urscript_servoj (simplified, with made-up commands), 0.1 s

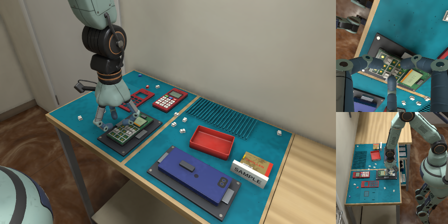R joints -3 29 132 -1 14 4, 350 18 47, 1 0 -100, 100 -1 1, 34, tips 0 -25 133, 21 13 134, -22 12 134. Torso joints 310. Base. Camera 34 -376 471, 66 44 -61, 58 -81 4
servoj([-0.0493, 0.5063, 2.3019, -0.0152, 0.2383, 0.0734])
rq_move(194)
set_thumb([0.000, -0.025, 0.133])
set_index([0.021, 0.013, 0.134])
set_middle([-0.022, 0.012, 0.134])
set_torso([0.310])
set_base([0.000, 0.000, 0.0000])

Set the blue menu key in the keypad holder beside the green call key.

servoj([-0.0940, 0.4941, 2.2267, -0.0246, 0.3265, 0.1177])
rq_move(134)
set_thumb([0.000, -0.043, 0.146])
set_index([0.037, 0.022, 0.146])
set_middle([-0.037, 0.021, 0.146])
